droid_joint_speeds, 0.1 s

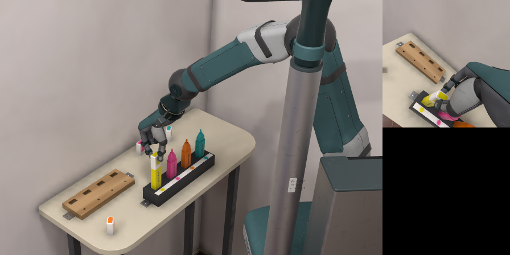R joints -50 17 114 23 6, 367 391 136, -18 -11 -98, 69 69 -21, 5, tips 17 32 124, 19 58 125, 7 45 63. Torso joints 574. Base. Camera -905 455 1083, 82 -10 -56, -10 -99 3

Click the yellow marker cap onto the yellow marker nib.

[0.00, 0.08, 0.02, -0.10, 0.00, 1.00, 0.004, -0.036, 0.011, -0.010, 0.018, 0.012, 0.000, 0.000, 0.000, 0.000, 0.000, 0.000, 0.00]
